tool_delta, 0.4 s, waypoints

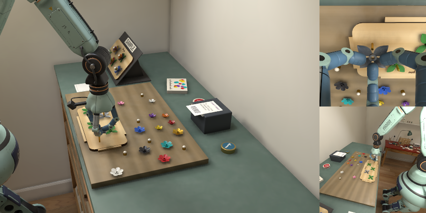R -185 688 1056, 0 100 0, 18 0 98, 15, tips 0 -20 133, 17 10 132, -6 3 133. Base. Camera 761, 0 49 87, 100 -1 0

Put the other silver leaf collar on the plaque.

R500499521500500500485t500505497i493496496m508496494 B500500500
